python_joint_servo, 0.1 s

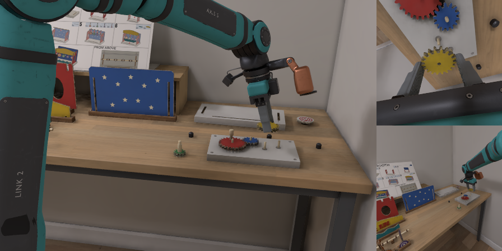R joints 25 7 101 -17 64 69, 660 -341 878, 2 -29 -96, 100 5 0, 57. Camera -252 -441 1210, 88 31 -36, 34 -94 2
arm.servo_j([0.433, 0.123, 1.768, -0.293, 1.118, 1.197])
arm.gripper.move(0.057)

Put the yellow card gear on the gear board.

arm.servo_j([0.427, 0.137, 1.798, -0.300, 1.079, 1.217])
arm.gripper.move(0.049)
